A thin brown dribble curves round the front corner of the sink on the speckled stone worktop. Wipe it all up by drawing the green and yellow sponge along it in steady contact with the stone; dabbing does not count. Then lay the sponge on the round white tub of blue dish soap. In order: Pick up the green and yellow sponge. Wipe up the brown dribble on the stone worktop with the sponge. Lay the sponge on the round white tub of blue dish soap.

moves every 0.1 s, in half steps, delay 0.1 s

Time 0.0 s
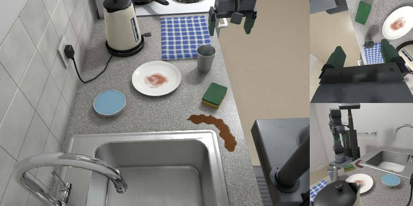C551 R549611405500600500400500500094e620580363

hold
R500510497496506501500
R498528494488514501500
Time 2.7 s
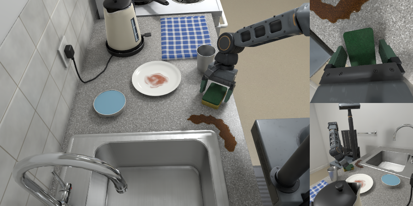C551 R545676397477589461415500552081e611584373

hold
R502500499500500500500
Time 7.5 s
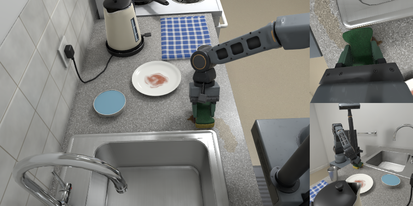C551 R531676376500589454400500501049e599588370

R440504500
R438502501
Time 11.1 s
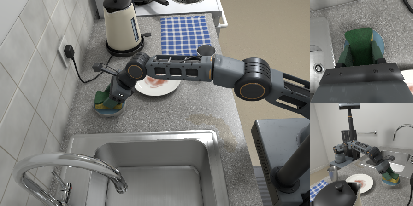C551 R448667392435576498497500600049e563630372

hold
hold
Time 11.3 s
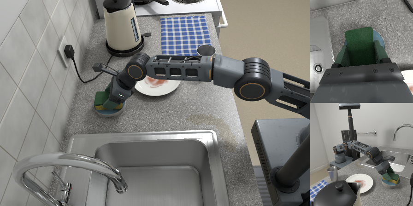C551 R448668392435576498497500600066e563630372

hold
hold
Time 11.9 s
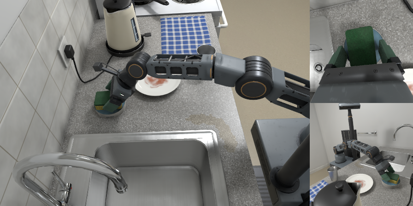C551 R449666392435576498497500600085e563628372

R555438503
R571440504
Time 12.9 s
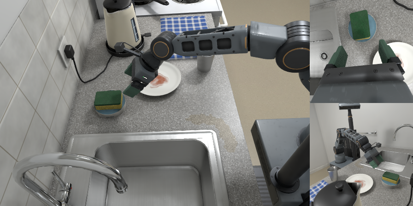C551 R469649392435576498497500600085e582600370

hold
hold
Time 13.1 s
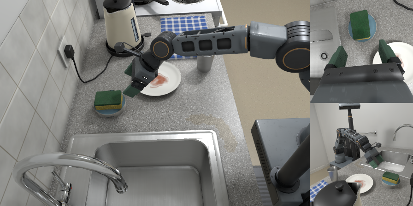C551 R469649392435576498497500600085e582600370

hold
hold
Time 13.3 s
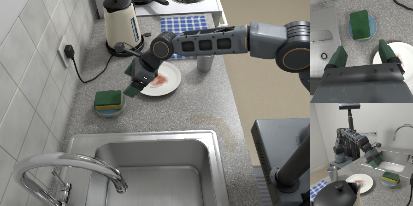C551 R469649392435576498497500600085e582600370

hold
hold
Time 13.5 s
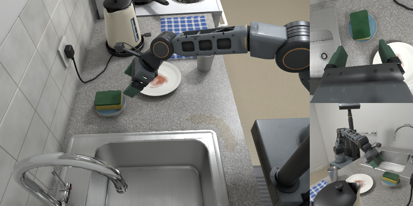C551 R469649392435576498497500600085e582600370

hold
hold
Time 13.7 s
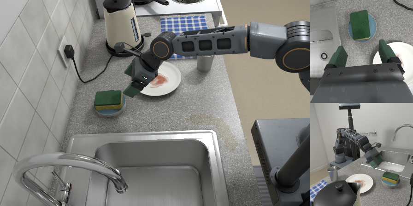C551 R469649392435576498497500600085e582600370

hold
hold
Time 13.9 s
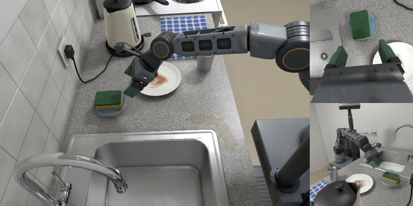C551 R469649392435576498497500600085e582600370

hold
hold
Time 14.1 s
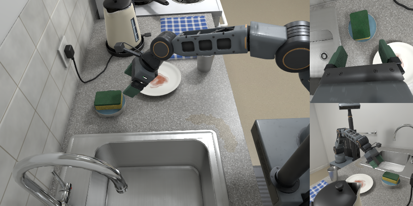C551 R469649392435576498497500600085e582600370

done
